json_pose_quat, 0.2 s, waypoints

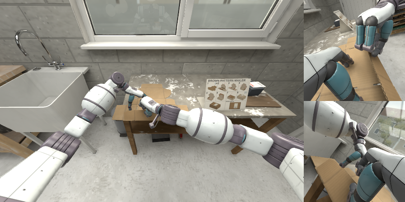R 712 60 836, 41 32 -86, 68 52 52, 1, tips 25 29 133, 30 52 80, 8 50 80. L 771 93 794, -25 -10 -96, -21 98 -5, 119, tips 22 10 152, 30 -130 153, 5 -130 154. Base. Head 0 43. Camera 228 0 1360, 73 0 -68, 0 -100 0
{"right": {"position": [0.712, 0.060, 0.836], "rotation": [0.116, 0.424, 0.865, 0.242], "gripper": 0.001, "thumb": [0.025, 0.029, 0.133], "index": [0.030, 0.052, 0.080], "middle": [0.008, 0.050, 0.080]}, "left": {"position": [0.771, 0.093, 0.794], "rotation": [0.132, 0.101, -0.985, 0.038], "gripper": 0.119, "thumb": [0.022, 0.010, 0.152], "index": [0.030, -0.130, 0.153], "middle": [0.005, -0.130, 0.154]}, "base": [0.000, 0.000, 0.000], "head": [0.001, 0.751]}

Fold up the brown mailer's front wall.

{"right": {"position": [0.730, 0.058, 0.822], "gripper": 0.000, "thumb": [0.024, 0.030, 0.133], "index": [0.030, 0.051, 0.080]}, "left": {"position": [0.769, 0.093, 0.783], "rotation": [0.163, 0.103, -0.981, 0.023], "gripper": 0.118, "thumb": [0.022, 0.008, 0.152], "index": [0.030, -0.130, 0.154], "middle": [0.005, -0.130, 0.156]}}
